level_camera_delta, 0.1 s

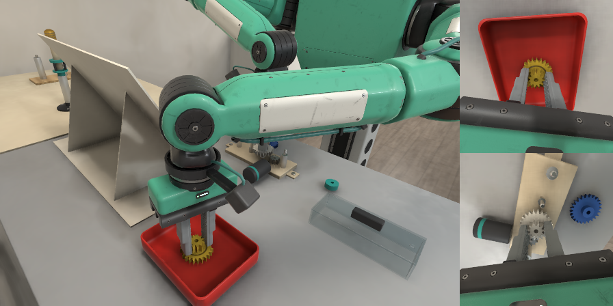R 90 302 566, 0 100 0, 32 0 95, 24. L -42 326 287, 0 100 -1, -85 -1 -52, 24. Base. Camera 354, 1 51 86, 100 -3 0

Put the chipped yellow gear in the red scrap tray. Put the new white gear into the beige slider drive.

R500508500500500500476 L500501500500500500476 B500500500
